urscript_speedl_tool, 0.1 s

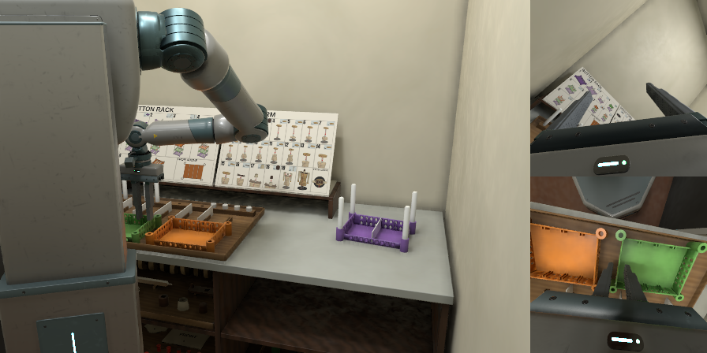R -379 551 1432, 0 100 0, -97 0 26, 26. L -586 277 1451, 37 -37 85, 38 -78 -50, 128. Base. Camera 624, 0 28 96, 100 0 0

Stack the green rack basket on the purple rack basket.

speedl(in_tool([0.003, 0.009, 0.070, 0.00, 0.00, 0.00]), a=5) # right
rq_move(204) # right
speedl(in_tool([0.000, 0.000, 0.000, 0.00, 0.00, 0.00]), a=5) # left
rq_move(0) # left
set_base([0.000, 0.000, 0.00])
